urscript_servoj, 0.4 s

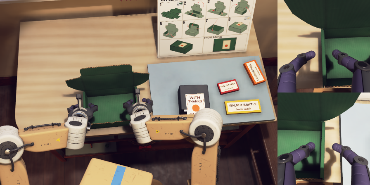R joints 144 9 -113 115 -67 -1 -76, 479 -118 111, 61 0 -79, -1 -100 0, 35, tips 0 -26 146, 0 25 146. L joints 141 8 -109 112 -71 -2 -77, 480 102 111, 61 -1 -80, -1 -100 0, 35, tips 0 26 146, 0 -25 146. Torso joints 275. Base. Camera 10 -65 1389, 37 -4 -93, -10 -99 1
servoj([2.5127, 0.1550, -1.9781, 2.0077, -1.1634, -0.0164, -1.3204]) # right
rq_move(184) # right
set_thumb([0.000, -0.026, 0.146]) # right
set_index([0.000, 0.025, 0.146]) # right
servoj([2.4548, 0.1327, -1.9024, 1.9570, -1.2329, -0.0267, -1.3492]) # left
rq_move(185) # left
set_thumb([0.000, 0.026, 0.146]) # left
set_index([0.000, -0.025, 0.146]) # left
set_torso([0.275])
set_base([0.000, 0.000, 0.0000])

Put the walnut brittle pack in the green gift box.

servoj([2.5200, 0.1625, -1.9686, 1.9888, -1.1633, 0.0248, -1.3405]) # right
rq_move(183) # right
set_thumb([0.000, -0.027, 0.146]) # right
set_index([0.000, 0.026, 0.146]) # right
servoj([2.4731, 0.1319, -1.9075, 1.9485, -1.2227, 0.0079, -1.3574]) # left
set_index([0.000, -0.026, 0.146]) # left
set_base([0.000, 0.000, -0.0001])
